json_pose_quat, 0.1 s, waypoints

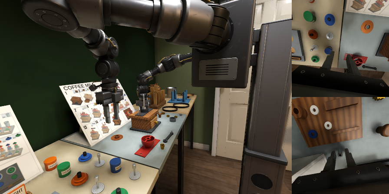R 608 -125 877, 0 0 -100, -98 -18 0, 28. L 408 350 1032, 0 0 -100, 6 -100 0, 39. Base. Camera -33 698 1227, 58 -79 -19, -81 -59 -4
{"right": {"position": [0.608, -0.125, 0.877], "rotation": [0.000, 0.770, -0.639, 0.000], "gripper": 0.028}, "left": {"position": [0.408, 0.350, 1.032], "rotation": [0.000, 1.000, 0.031, 0.000], "gripper": 0.039}, "base": [0.000, 0.000, 0.000]}

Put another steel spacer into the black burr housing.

{"right": {"rotation": [-0.002, 0.771, -0.637, -0.001], "gripper": 0.007}, "left": {"position": [0.409, 0.350, 1.032]}, "base": [0.000, 0.000, -0.001]}
